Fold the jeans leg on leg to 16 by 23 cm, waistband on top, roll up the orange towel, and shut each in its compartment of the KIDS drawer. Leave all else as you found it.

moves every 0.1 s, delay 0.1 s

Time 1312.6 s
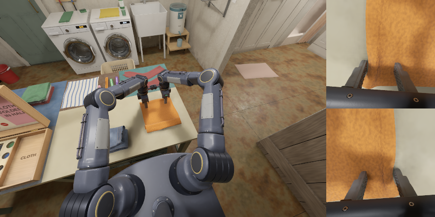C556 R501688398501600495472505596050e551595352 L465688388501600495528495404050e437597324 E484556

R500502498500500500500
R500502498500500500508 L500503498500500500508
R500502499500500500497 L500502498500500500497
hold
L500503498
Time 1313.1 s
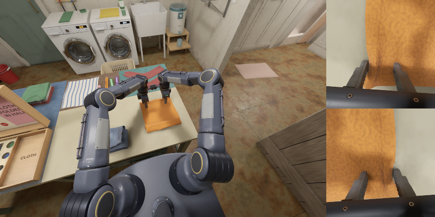C556 R501688398501600495472505596047e552595352 L465688387502600495528495404047e437597324 E484556

R500502499501500500497 L499503498500500500508
L499502498500500500497
R499502499501500500497
L499503499
R500502499501500500497 L500503499500500500508
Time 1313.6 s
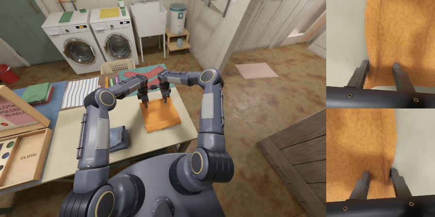C556 R501688398501600495472505596039e552595352 L465688387502600495528494404045e437597324 E484556

hold
R500502500501500500497 L500503498501500500497
hold
R500502499500500500497 L499502498
R500502499 L499502499500501500497
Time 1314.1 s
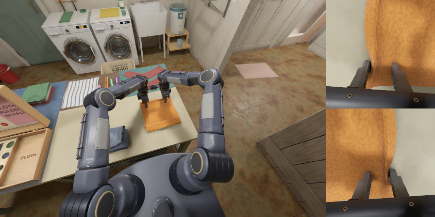C556 R501688398501600495472505596031e552595352 L465688387502600495528495404039e437597324 E484556

R500502499501500500497
L499503499500500500497
R500502500501500500497
L499503499501500500497
R500502499500500500497
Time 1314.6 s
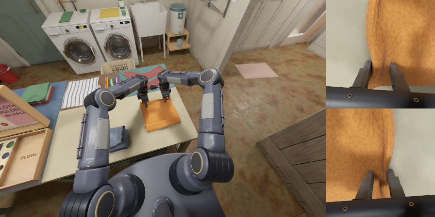C556 R501688398501600496472505596025e552595352 L465688387502600494527494404031e437597325 E484556

L499503499501500501497
R500503499500500500497
L499502499500500500497
R500502499501500500497
L499503499500500500497
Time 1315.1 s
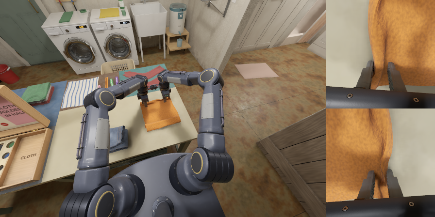C556 R501688398501600495472505596019e551595352 L465688387502600495527494404026e437597325 E484556

R500502499500500500497
L500503499501500500497
R500503499500500500497
L499503499501499500497
R500502499500500500497
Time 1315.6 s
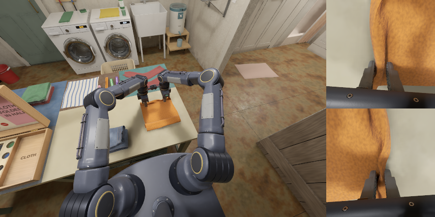C556 R501688398501600496472505596014e552595352 L465688387502600495527494404018e436597324 E484556

L499503499500500501497
R500502499500500500497
L499502499500500500497
hold
L499503499501500500497
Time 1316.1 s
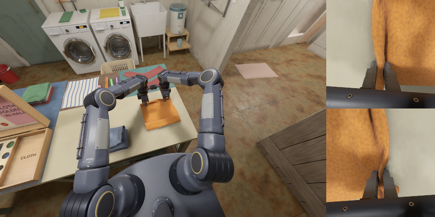C556 R501688398501600495472505596009e552595352 L465688387502600495528494404013e437597324 E484556

hold
hold
R501503499
R501503498
R501502498 L500503498
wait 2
R501502497 L500502497
hold
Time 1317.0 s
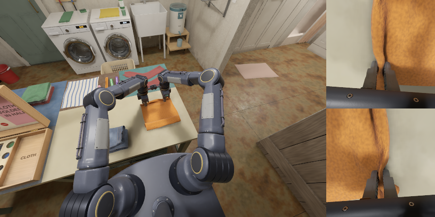C556 R501688398501600495472505596009e552595351 L465688387502600495528495404011e436596324 E484556

L500503497
R501502497
hold
R501503497 L500503496
hold
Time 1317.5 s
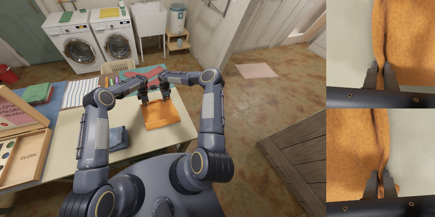C556 R501688397501600495472505596009e552594351 L465688387502600496528495404011e436596324 E484556

R501502497
L500502497
R501502497 L500502496
L500503496
R501502497
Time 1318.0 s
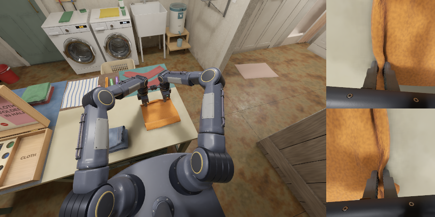C556 R502688397501600495472505596009e552594351 L466688386502600496527495404011e436595324 E484556

L500503497
hold
R501503497 L500502496
R501502497
L500503497
hold
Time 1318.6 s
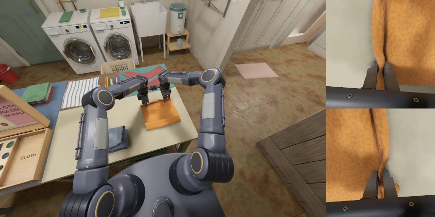C556 R502688396501600495472505596009e553594351 L466688386502600496527495404011e436595324 E484556

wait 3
R500502498500500500495 L500502497499500500494
R500502498500500500495 L500502497499500500494
R500502498500500500495 L500503498500500500494
hold
L500502498
R500501498
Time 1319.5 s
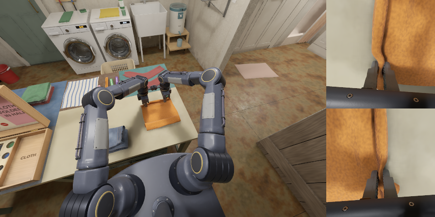C556 R502688396501600496472504596009e553594351 L466688386502600495527495404007e436595324 E484556

hold
hold
hold
hold
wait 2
R501493497501500500500 L500494496
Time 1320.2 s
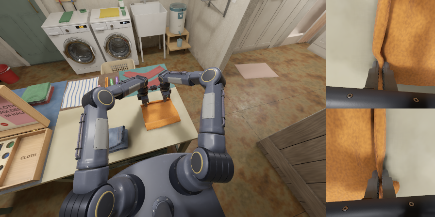C556 R502688396501600495472505596005e553594351 L466688386502600495527495404007e436595324 E484556

R501484496502500500500 L500485495502500501500
R501472496504500500500 L501473495504500501500
R500464496505500500500 L501463496504499502500
R499460498505499501500 L500459498504499502500
R499461501504499501500 L499461501505500501490
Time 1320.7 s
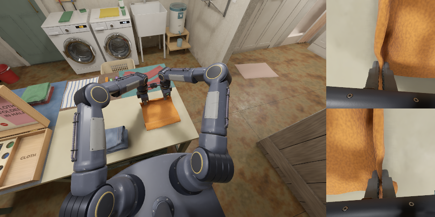C556 R502677395500600500472500596005e555585347 L466677384500600500528500404006e435585320 E484556

R498460504505500501500 L498460504505500501500
R497459506505500501500e504483490 L497459506505500501500
R497460506505500502500e504486491 L497461507505500502500
R498461508505500502500e502487491 L497461508505500502500
R497461508505500501500e500487491 L497461508505500501500
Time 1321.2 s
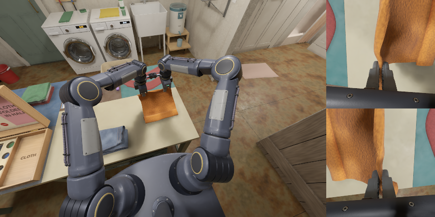C556 R501656397498600509472491596005e558574341 L465656387497600509528509404005e435573314 E484556

R496460509506500501500 L497460509505500501500
R496461508506500501500 L497462509505500502500
R497462509506500502500 L497462509506500502500
R497461510506500502500 L496461510507500502500
R496462510507500502500 L495462510507500502500
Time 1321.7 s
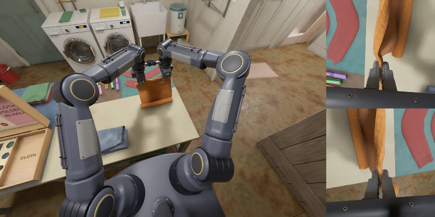C556 R500635402495598519473480594005e557566336 L464636392494598518527519406005e436567310 E484556

R495462512507500502500 L496462512507500502500
R495461513507500502500 L495461513507500502500
R495462513507500502500 L495462514507500502500
R495462514507500502500e492499501 L495463514507500502500
R495462515507500501500 L495463515507500502500
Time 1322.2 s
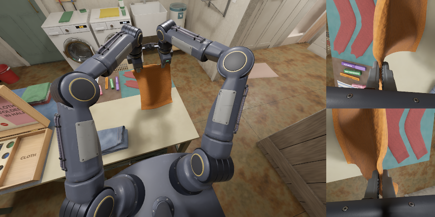C556 R497615410491595531474468591005e555562333 L462615399491595530526531409004e440564308 E484556

R495465515507500501500 L495464515507500502500
R495471512506500501500 L495471512506500502500
R497478508504500501500 L497479508504500501500
R498488504 L498489504502500501500
hold
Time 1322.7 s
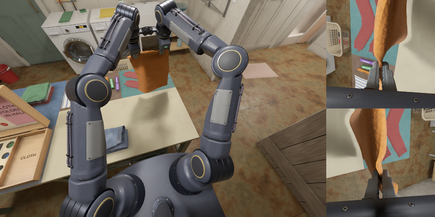C556 R495598417489591540474458587005e550561333 L460599407488591539525541412004e447567311 E484556

L500499499501500500500
R500499498
hold
hold
hold
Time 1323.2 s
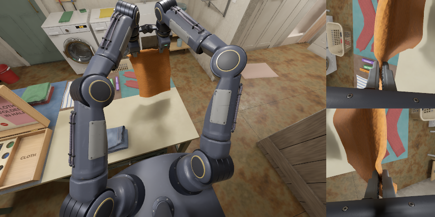C556 R495597417489591541475458587005e549561333 L460598408488591540525542413004e448568311 E484556

hold
hold
hold
hold
hold
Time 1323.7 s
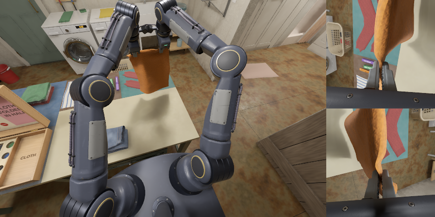C556 R495597417489591540475458587005e549561333 L460598408488591540525542413004e448568311 E484556

hold
hold
hold
hold
hold
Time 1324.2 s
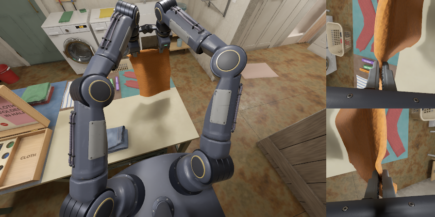C556 R495597417489591540475458587005e549561333 L460598408488591540525542413004e448568311 E484556

hold
hold
hold
hold
hold
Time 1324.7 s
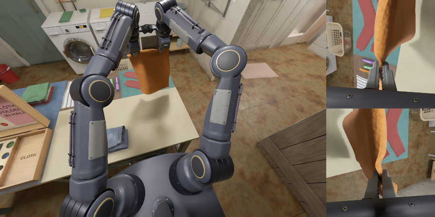C556 R495597417489591540475458587005e549561333 L460598408488591540525542413004e448568311 E484556

hold
hold
hold
hold
hold
